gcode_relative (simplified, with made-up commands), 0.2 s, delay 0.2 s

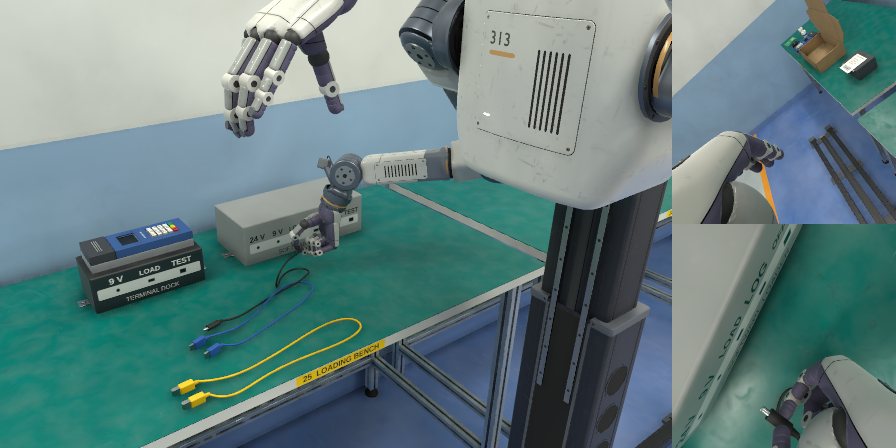R 157 -557 58, 83 -25 -51, -53 -4 -85, 1, tips 17 34 107, 19 55 109, 6 45 64, -10 43 57, -22 42 51. L 449 -45 526, 0 0 -100, -100 0 0, 96, tips 15 12 123, 21 -106 124, 4 -106 125, -13 -107 122, -28 -104 102. Base. Camera 742 472 677, -51 -75 -43, -82 57 -1

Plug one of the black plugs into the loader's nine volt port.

T1 G91 G1 X0.0 Y0.0 Z0.0 A0.0 B0.0 C0.0 S0.0
T1 M100 (thumb) -1.4 -0.4 -0.3
T1 M100 (middle) 0.0 -0.5 0.9
T1 M100 (ring) 0.0 0.0 1.0
